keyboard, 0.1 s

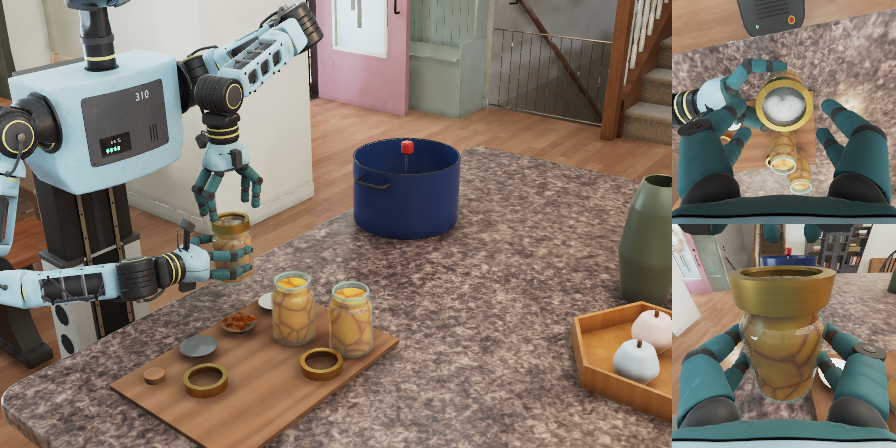R -223 696 1361, 66 16 73, 74 0 -67, 71, tips 18 -44 131, 19 42 132, -19 43 132, -19 -44 131. L -219 595 1363, 0 100 0, 76 0 65, 77, tips 19 47 131, 19 -47 131, -19 -47 131, -19 47 131. Base. Camera 808, -1 42 91, 100 2 0

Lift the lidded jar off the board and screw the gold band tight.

R> x15 L> a1 f8 w1 q1
